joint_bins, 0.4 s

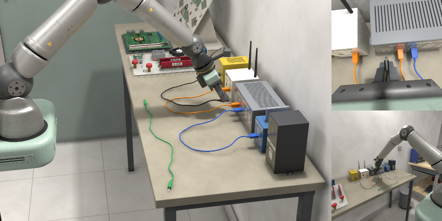R joints -15 44 -6 90 -4 18 15, 713 108 56, 48 0 -88, 0 -100 0, 11. Torso joints 531. Base. Camera 269 -1555 893, 13 88 -46, 99 -15 -2

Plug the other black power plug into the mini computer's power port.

132 135 130 115 128 133 125 0 128 128 128 128
